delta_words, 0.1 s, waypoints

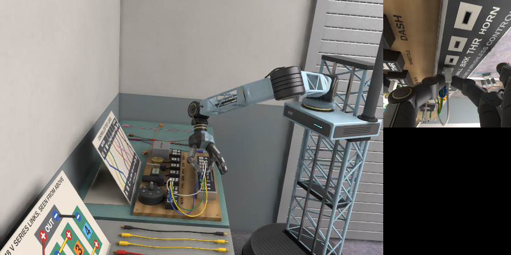R 107 704 1489, 11 82 -57, 99 -4 14, 5, tips 0 -14 175, 30 96 176, 0 15 177, -30 94 176. Base. Camera 1612, 3 32 95, 100 -8 0

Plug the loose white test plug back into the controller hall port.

R down 10 tipright 1 close 5t500521490i500500500m500468483r500500501 B501500500
